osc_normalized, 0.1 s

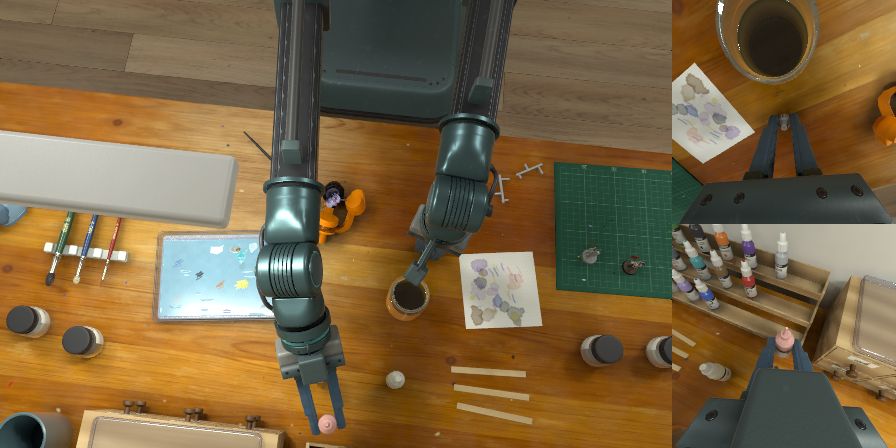R 1078 -28 95, 71 26 -65, 34 -94 -1, 23. L 803 100 13, 0 0 -100, -33 -95 0, 18. Camera 1051 -17 955, -28 -4 -96, -12 99 0

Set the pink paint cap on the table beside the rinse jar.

[0.000, 0.000, 0.000, 0.000, 0.000, 0.000, 0.53, 0.000, 0.000, 0.000, 0.000, 0.000, 0.000, -0.04]
